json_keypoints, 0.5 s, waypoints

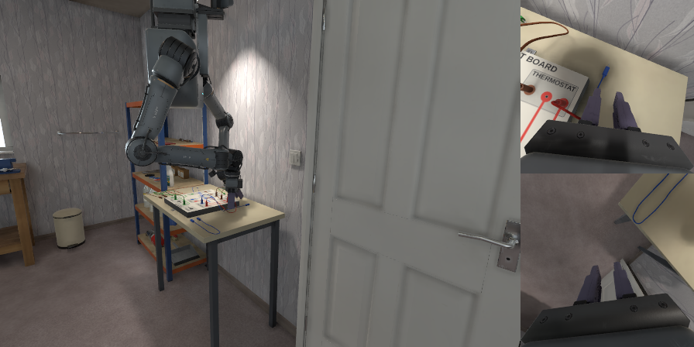R 218 -118 989, -4 3 -100, 4 100 3, 25. L 269 344 889, 43 45 -78, 73 -69 0, 25. Base. Camera 215 -1221 1355, 11 97 -20, 99 -11 2
{"right": {"points": [222.8, -121.4, 1108.9, 217.3, -140.6, 988.5, 219.0, -95.2, 989.7]}, "left": {"points": [218.1, 289.8, 983.5, 285.9, 328.3, 889.5, 252.9, 359.3, 889.3]}, "base": [0.0, 0.0, 0.000]}

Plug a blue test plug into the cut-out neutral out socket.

{"right": {"points": [222.7, -121.5, 1108.9, 217.1, -140.8, 988.4, 218.9, -95.4, 989.7]}, "left": {"points": [221.2, 301.8, 981.8, 289.8, 343.9, 890.0, 256.4, 374.4, 890.1]}, "base": [0.0, -0.1, 0.000]}
